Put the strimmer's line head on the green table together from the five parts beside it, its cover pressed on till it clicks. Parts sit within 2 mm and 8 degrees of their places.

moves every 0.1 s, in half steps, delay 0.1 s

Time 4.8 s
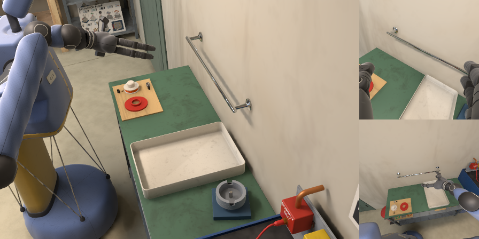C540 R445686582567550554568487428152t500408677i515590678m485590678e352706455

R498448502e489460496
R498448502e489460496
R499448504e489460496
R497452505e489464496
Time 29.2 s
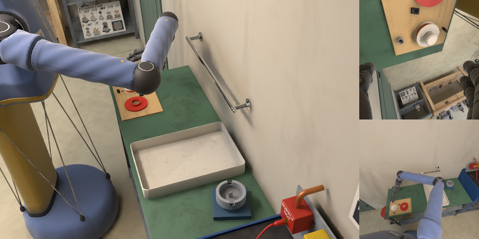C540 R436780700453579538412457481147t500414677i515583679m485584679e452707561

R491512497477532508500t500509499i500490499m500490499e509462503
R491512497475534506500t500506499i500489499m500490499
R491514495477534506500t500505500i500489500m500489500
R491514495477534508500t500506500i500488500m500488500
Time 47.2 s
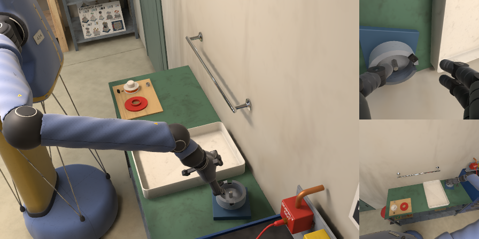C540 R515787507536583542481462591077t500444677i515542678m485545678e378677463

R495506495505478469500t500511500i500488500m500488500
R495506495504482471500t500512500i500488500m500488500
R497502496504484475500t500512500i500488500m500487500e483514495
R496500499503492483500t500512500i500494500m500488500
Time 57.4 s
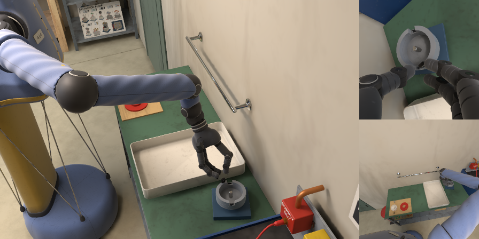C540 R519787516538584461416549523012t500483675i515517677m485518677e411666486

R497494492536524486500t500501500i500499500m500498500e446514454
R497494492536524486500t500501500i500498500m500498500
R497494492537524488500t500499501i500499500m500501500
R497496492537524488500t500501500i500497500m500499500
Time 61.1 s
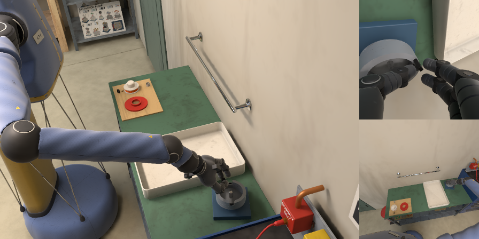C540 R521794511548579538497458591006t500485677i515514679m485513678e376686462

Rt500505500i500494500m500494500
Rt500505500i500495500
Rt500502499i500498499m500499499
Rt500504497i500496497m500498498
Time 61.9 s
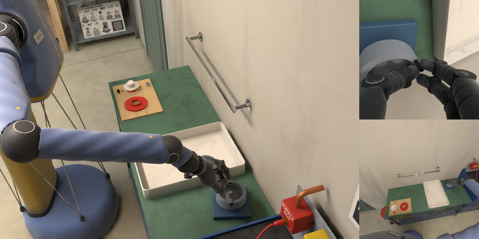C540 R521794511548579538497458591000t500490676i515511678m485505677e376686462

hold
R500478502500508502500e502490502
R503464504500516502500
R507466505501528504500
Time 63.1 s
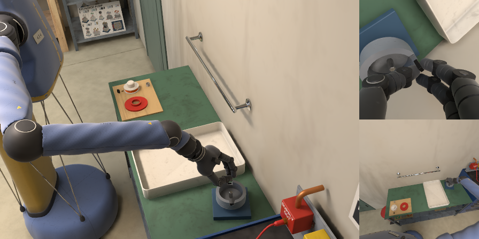C540 R526792512558580514543455579000t500490676i515511679m485505677e378688463

hold
hold
R496494503498500500500
Re504496501
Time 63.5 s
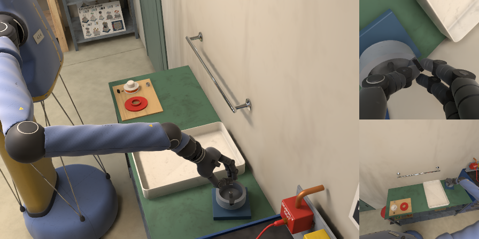C540 R526794512559580513545454577000t500490676i515511679m485505677e378688463

R498496502
hold
R498498500
R498504500502502500500
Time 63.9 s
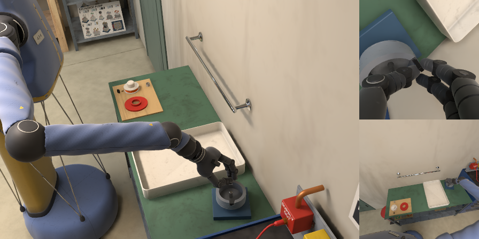C540 R526793512559580512545455577000t500490676i515511679m485505677e379687463

R498512500502502498500
R498514500
R498512500
R498508502502500500500
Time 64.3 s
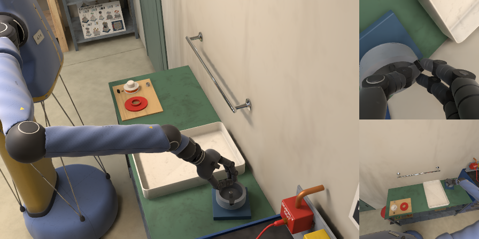C540 R526796512560579513545454577000t500490676i515511679m485505677e379689464

R498506502
R498504500
R498504500t500504499i500493497
hold
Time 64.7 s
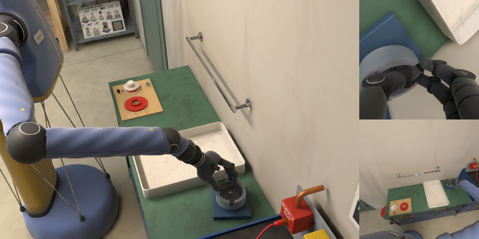C540 R526798512560579513545453576000t500490676i515511679m485505677e378689464

R498504502
hold
hold
R496504503500500498500
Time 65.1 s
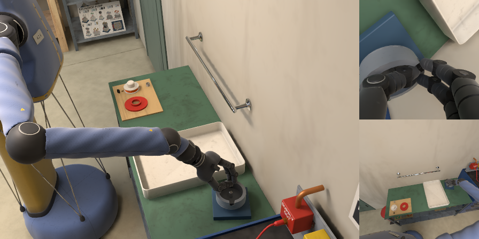C540 R526798512560579513545453576000t500490677i515511678m485505677e378690464

R496504501499500494500
R496504501499500492500
R496504501499500492500
R494502503501500494500
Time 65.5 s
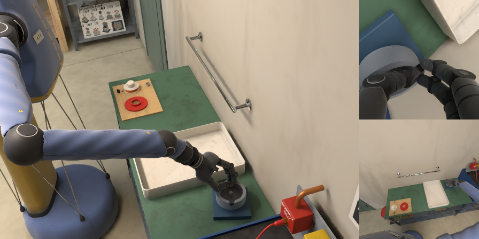C540 R526798512564576513542451576000t500490677i515510678m485505677e376691463

R494502503501500494500
hold
hold
R498500502500500500500
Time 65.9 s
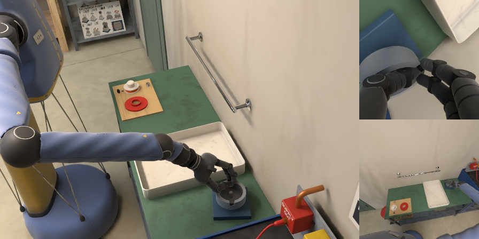C540 R526798512567574513541450576000t500490677i515510678m485506677e374691462

hold
Rt500503499i500495498
Rt500501500i500498500m500499500
Rt500499500i500501500m500501500
Rt500498500i500502500m500502500
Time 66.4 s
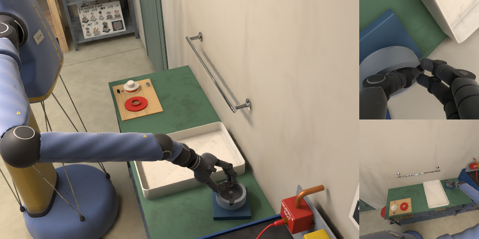C540 R526798512567573513541450576000t500490677i515511679m485506677e374691462

Rt500497499i500503499m500504500
Rt500495499i500504499m500505500
Rt500491500i500507499m500509500
Rt500490501i500505500m500507501
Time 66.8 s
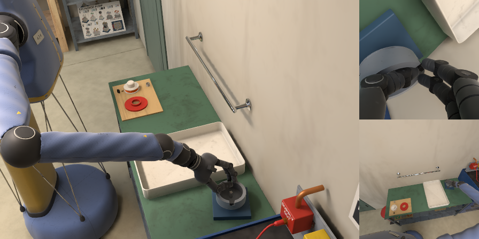C540 R526798512566574513541450576002t500488675i515515678m485510677e375691462

Rt500491501i500502500m500505501
Rt500492501i500499500
hold
R494504499m500501500
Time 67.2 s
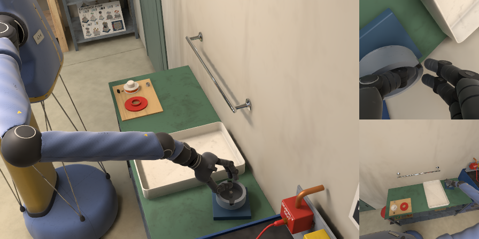C540 R526798512566574513541450577013t500481675i515517678m485516678e375691462

Rt500495502
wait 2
R494478499t500495502
R490452504e489482494
R481424523500498500500t500499500
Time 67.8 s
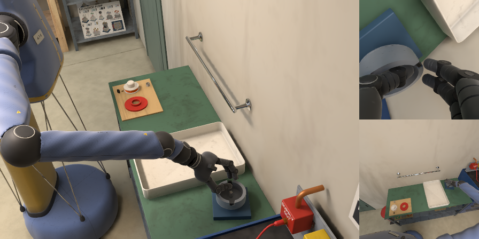C540 R526794512566574513541450576017t500477678i515517678m485517678e373689461

R467420548499494504500t500504499
R449442575497492507500
R436470595497490509500t500504499
R430488606496486511500
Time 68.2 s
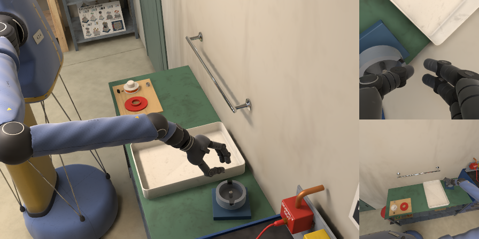C540 R516783526563576515539453579014t500480677i515517678m485517678e371685460

R427492605496486511500e513492506
R425492605498486512500e517490507
R426490607498486512500e522494509
R426490607498486512500e526496510
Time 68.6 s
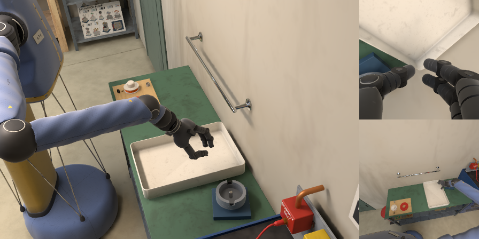C540 R501781547556581519534457584013t500482676i515517678m485517678e373683461

R428492607498486510500e530496513
R427494605498484512500e537492516
R428494607498484512500
R427494605498486514500
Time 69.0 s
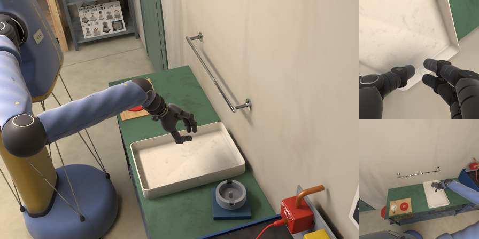C540 R486780568548585522528461588013t500482676i515517678m485517678e381682464

R426496607498486514500
R428498607499484516500
R428500607499484516500e567494542
R428500607499484518500e574490547
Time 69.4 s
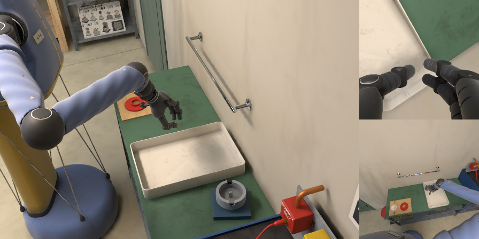C540 R471780589537589526523464591013t500482676i515517678m485517678e393682472

R427502605499482518500e573494553
R427506603499482520500e573502555
R430500606501484520500e574500561
R427510605499484522500e577508567
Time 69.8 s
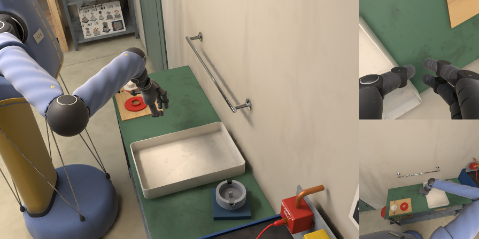C540 R456782611521593529517467593013t500482676i515517678m485517678e410681484

R429506604501482522500e571506568
R427510605502482524500e570512570
R429510604504482524500e567516577
R431514604504482526500e562522575
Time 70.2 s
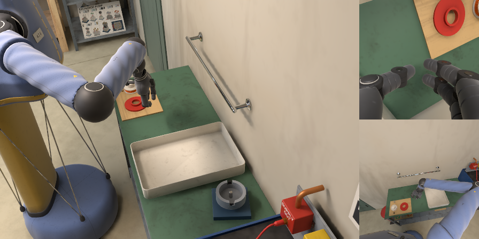C540 R441784632503595531510468594013t500482676i515517678m485517678e426683500

R431512604504482526500e559526578
R431514604506482525500e553536579
R431516604506482527500e549540581
R431516602508482527500e543544582
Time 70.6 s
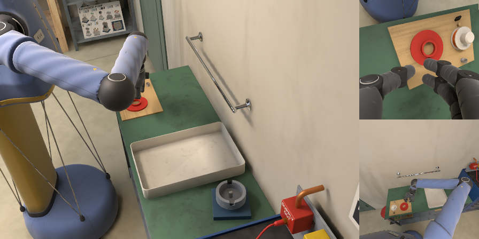C540 R427787653481592534504467594013t500482676i515517678m485517678e438688519

R431516602508484527500e540546585
R431518602508484527500
R431520602510484525500
R434524595510486523500
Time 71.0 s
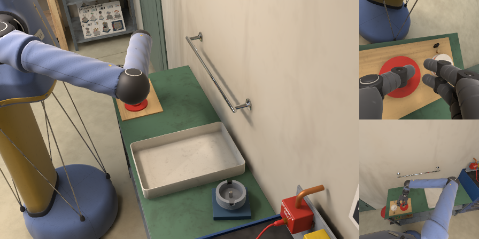C540 R414791672463586534500463593013t500482676i515517678m485517678e445695533

R440530584509488521500
R452542566508492515500e506556554
R461552547506494509500e500552538
R470552529e496546525
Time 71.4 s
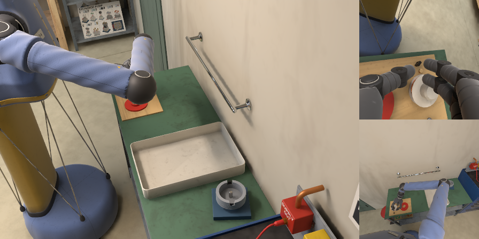C540 R401800689449578535498458591013t500482676i515517678m485517678e448711551

R478546518e492542513
R487528510e494522503
Re497508496
hold
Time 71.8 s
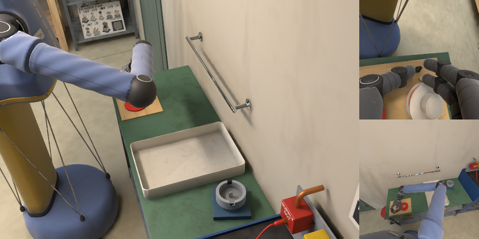C540 R398806691448578536498457590013t500482676i515517678m485517678e448716554

R498500500
hold
hold
R498500502
R498502500
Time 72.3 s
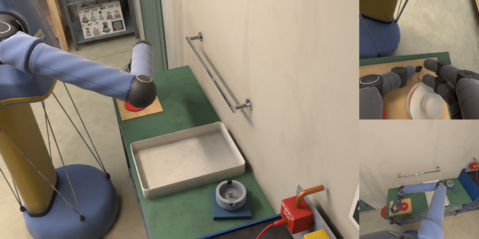C540 R398806691448578536498457590013t500482676i515517678m485517678e448716554

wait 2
R498498502
hold
R496500503500502500500
R495504505500506500500
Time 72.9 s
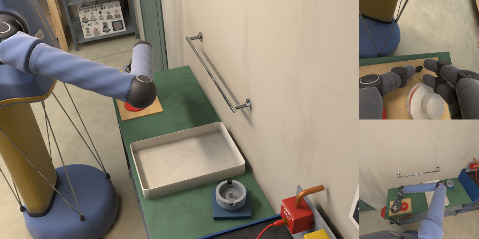C540 R398807691448578536498457590013t500482676i515517678m485517678e447717554

R493506505500508500500
R491506507500508500500
R489508508500508500500
R487512510500506500500
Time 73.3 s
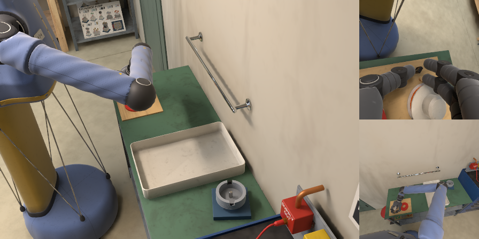C540 R397808692450578538502457590013t500482676i515517678m485517678e446719553

R487516510500504500500
R486518512
R489514510
R493506505
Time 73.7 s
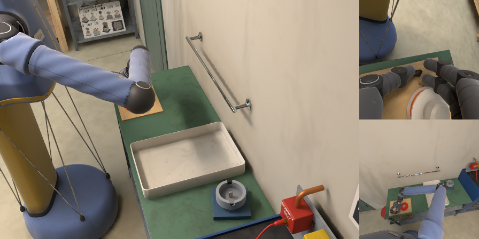C540 R395812694451578540505457590013t500482676i515517678m485517678e445723554

hold
Rt500503500i500497500m500497500
Rt500504500i500496500m500496500
Ri500496500
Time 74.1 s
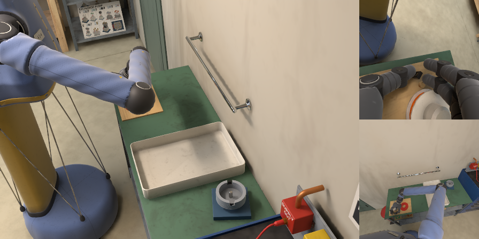C540 R394812694451578540505457590011t500483676i515517678m485516678e445723554

Rt500504500i500496500m500496500
Rt500504500i500496500m500496500
Rt500504500i500496500m500496500
Rt500501500i500495500m500499500
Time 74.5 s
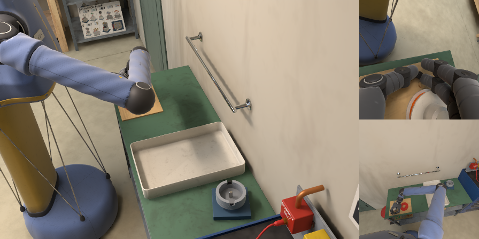C540 R394812694451578540505457590001t500488676i515511678m485511678e445724554

Ri500500499
Rt500503498i500499499m500497498
Rt500504498i500499499m500496498
hold
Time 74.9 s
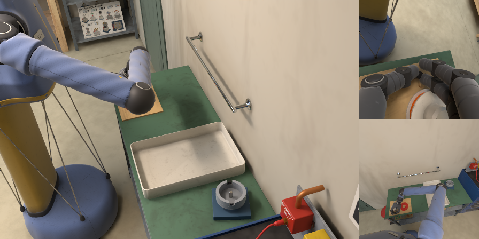C540 R394812694451578540505457590000t500489676i515509677m485511678e445724554

Rm500496499
hold
hold
hold
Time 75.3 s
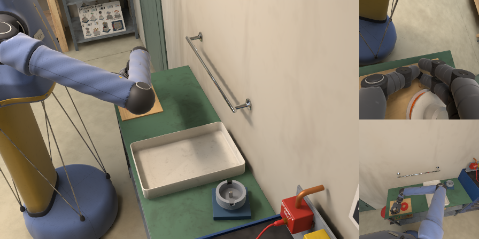C540 R394812694451578540505457590000t500489676i515508677m485511678e445724554

R498472502e505480493
R500442498500502498500e508464489
R511418482495506497500e510444474
R524414460489512496500e508432458
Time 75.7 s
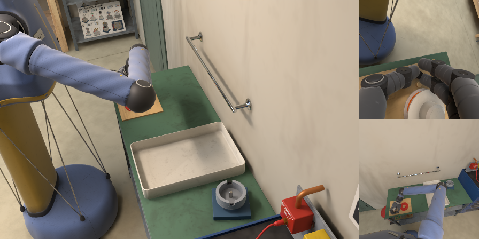C540 R395805693452578540506457590000t500489676i515508677m485511678e447717552

R544428432483522493500e500424435
R556454408478532491500e487430419
R563470397476536490500e480436410
R564474395478538487500e474436411
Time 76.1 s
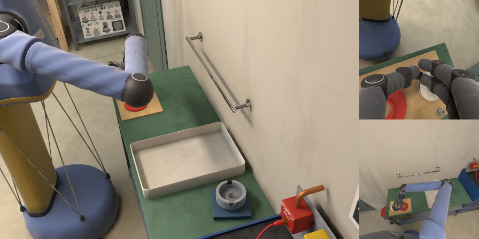C540 R405792678464585538520468592000t500489676i515508677m485511678e445702536

R564476395480538487500
R564476395480538487500
R564478395482540487500
R567476396483540484500e454454416
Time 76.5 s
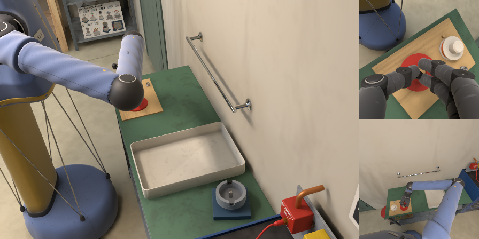C540 R417788658480592534540476588000t500489676i515508677m485511678e440694522

R564478395485540484500e451454419
R564478395487542484500e445462418
R564480395490542485500e438472417
R566480394492542485500e435474419
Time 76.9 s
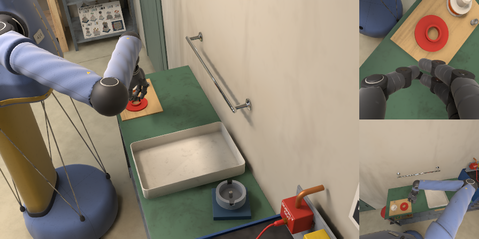C540 R434783633501596528565478573000t500489676i515508677m485511678e426684501

R566484394494542485500e432478426
R567482396496542485500
R568484394498542486500
R568486394498542486500
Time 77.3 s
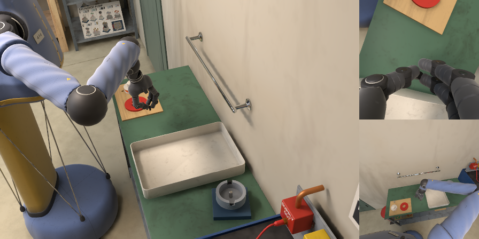C540 R446780613516596523580474555000t500489676i515508677m485511678e416680489

R568488392500542486500e421498437
R568490394502540486500e424498441
R568492394502540488500e423500445
R566494394504540487500e425508451
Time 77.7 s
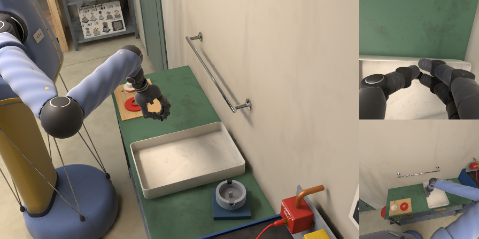C540 R463778587532593516590465526000t500489676i515508677m485511678e397680474

R568490394506540487500e426506453
R566498394506540487500e433510458
R570492392508538487500
R568498394508538489500
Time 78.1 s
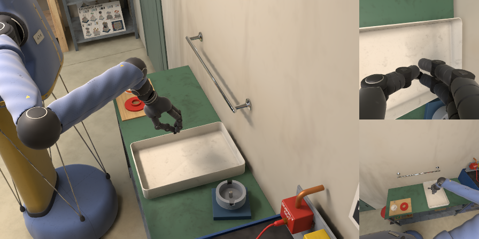C540 R476777568542590510591458502000t500489676i515507677m485511678e386680467

R568502392510538488500
R570500394510538488500e456508481
R568502392510538488500e463504484
R568502394512536488500e465506483
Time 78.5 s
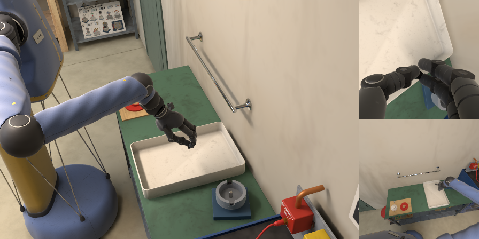C540 R493778542550586503583452471000t500489676i515507677m485511678e375682461

R568502394512536488500e472512486
R568502392512536488500e478514489
R568502394514536488500e485510492
R568504394514534486500e489510496
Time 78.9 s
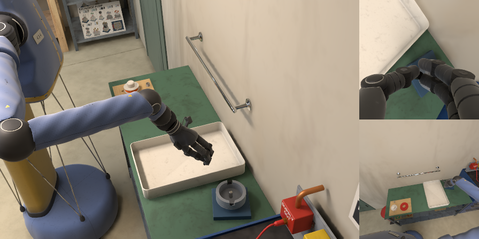C540 R508779519557582497569451446000t500489676i515507677m485511678e371683460

R569504396514534486500e495512497
R565506399514532486500e502514502
R554522419512526488500
R539540439509520491500
